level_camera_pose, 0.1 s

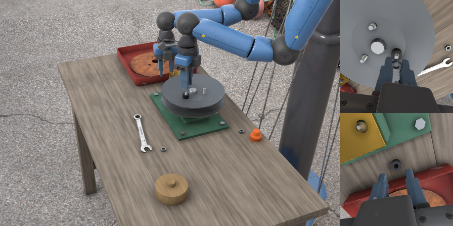R -11 922 1568, 0 100 0, -98 0 -19, 33. L 62 820 1318, 0 100 0, -44 0 -90, 16. Base. Camera 994, 0 58 81, 100 -1 0
R497731642500600500402500481033 L515705580500600500456500410016 B500500500

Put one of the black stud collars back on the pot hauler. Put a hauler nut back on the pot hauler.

L515709579500600500456500410000
